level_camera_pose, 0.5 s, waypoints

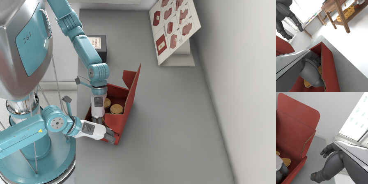R -25 1020 570, 21 94 26, 96 -15 -25, 65, tips 15 6 125, 21 86 125, 4 86 125. L -52 1155 718, -1 100 0, -16 0 99, 41, tips 15 -18 124, 21 -74 125, 4 -75 126. Base. Camera 1956, 9 79 61, 99 -11 0
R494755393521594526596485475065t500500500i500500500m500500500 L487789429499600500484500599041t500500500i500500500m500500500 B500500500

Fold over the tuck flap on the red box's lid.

R500741391523579557596492472046t500509499i500488500m500489500 L487780429499600500484500599066t500513500i500485500m500486500
